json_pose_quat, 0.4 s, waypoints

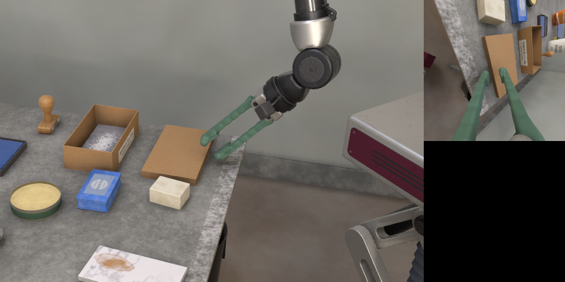R 421 250 40, 47 47 -75, 53 52 66, 24. Camera -425 867 689, 69 -50 -52, -56 -83 5
{"arm": {"position": [0.421, 0.250, 0.040], "rotation": [0.134, 0.361, 0.862, 0.328], "gripper": 0.024}}

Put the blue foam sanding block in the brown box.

{"arm": {"position": [0.419, 0.270, 0.093], "rotation": [0.141, 0.302, 0.906, 0.262], "gripper": 0.031}}
